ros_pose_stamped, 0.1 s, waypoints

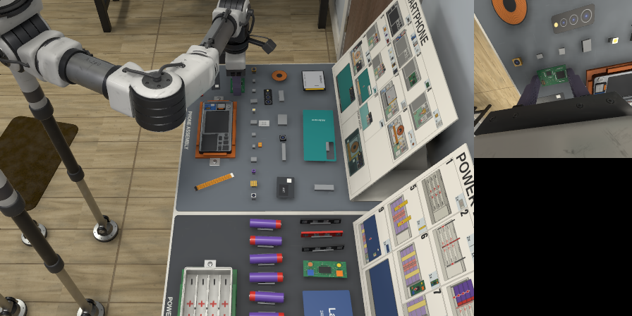R 672 137 12, 0 0 -100, -1 -100 0, 54. Base. Camera 705 -830 936, -3 61 -79, 100 0 -4
pose: {position: {x: 0.6719, y: 0.1371, z: 0.0122}, orientation: {x: 1.000, y: -0.003, z: 0.000, w: 0.000}}
gripper: {position: 0.0536}
base: {forward: 0.0000, left: 0.0000, turn_left: 0.000}

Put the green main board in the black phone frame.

pose: {position: {x: 0.6619, y: 0.1173, z: 0.0320}, orientation: {x: 1.000, y: -0.004, z: -0.003, w: 0.000}}
gripper: {position: 0.0520}
base: {forward: 0.0000, left: -0.0003, turn_left: 0.001}
